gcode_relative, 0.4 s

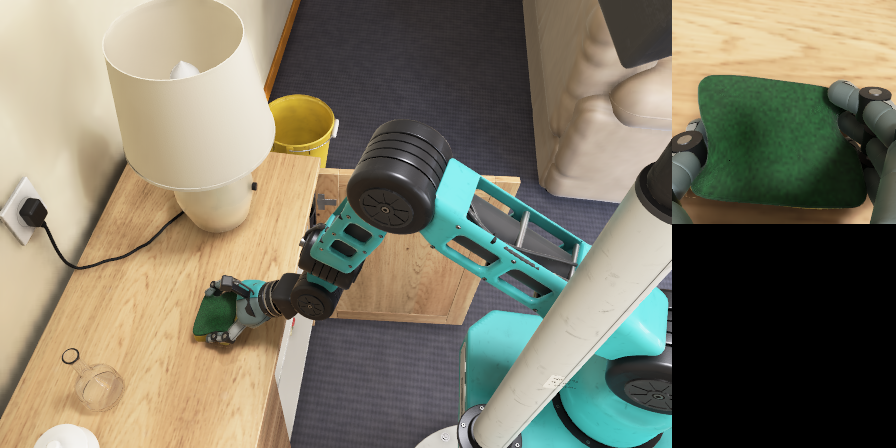R 111 628 826, 0 82 -57, 99 10 14, 69, tips 0 -47 121, 19 31 123, 0 37 123, -19 37 123. Camera -314 356 1716, 59 8 -81, 14 -99 0

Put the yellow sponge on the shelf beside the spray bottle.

G91 G1 X5.6 Y-0.2 Z0.7 A0.0 B0.0 C0.0 S54.1
